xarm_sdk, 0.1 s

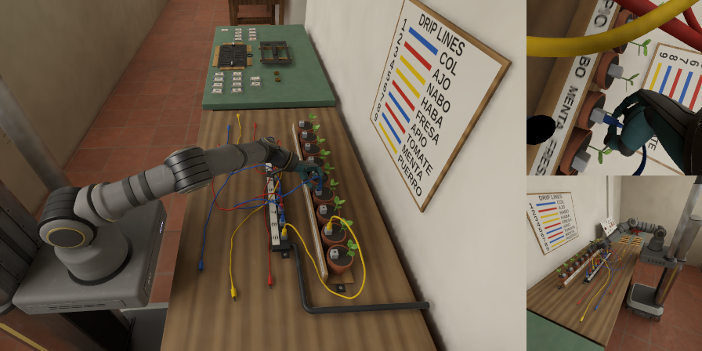R 659 224 926, 48 -69 -54, 82 58 0, 3, tips 11 28 90, 16 50 92, 5 38 52. Base. Camera 439 -409 1613, 4 71 -70, 100 -6 0
arm.set_servo_cartesian([659.2, 223.9, 926.3, -179.6, 57.1, 125.7])
arm.set_gripper_position(34)
arm.move_thumb(11.5, 27.9, 90.0)
arm.move_index(15.5, 49.6, 92.3)
arm.move_middle(5.3, 37.8, 52.4)
base.move(0.0, 0.0, 0.0)

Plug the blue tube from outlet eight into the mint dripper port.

arm.set_servo_cartesian([655.8, 226.7, 930.6, -179.5, 57.2, 127.7])
arm.set_gripper_position(59)
arm.move_thumb(12.5, 25.9, 90.0)
arm.move_index(15.5, 51.6, 92.3)
arm.move_middle(5.3, 38.0, 53.0)
base.move(0.1, -0.1, 0.0)
